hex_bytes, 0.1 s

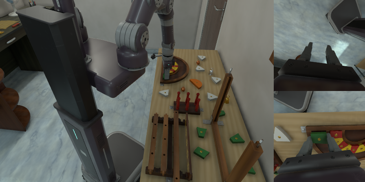R 163 701 983, 0 100 0, 0 0 100, 49. L -431 593 1066, 0 100 0, 5 0 -100, 47. Base. Camera 745, -3 65 76, 100 4 0

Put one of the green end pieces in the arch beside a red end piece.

8068008207F580080E86F80080080080080080080C800800800
